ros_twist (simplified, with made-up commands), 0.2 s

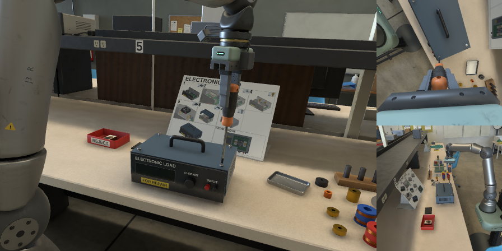R 385 -283 273, 0 0 -100, 94 -34 0, 31. Base. Camera -194 -362 388, 91 28 -30, 31 -95 6

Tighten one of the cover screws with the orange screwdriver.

twist: {linear: {x: -0.001, y: -0.006, z: -0.008}, angular: {x: -0.01, y: 0.01, z: 2.07}}
gripper: {position: 0.022}
cmd_vel: {linear: {x: 0.000, y: 0.000}, angular: {z: 0.00}}
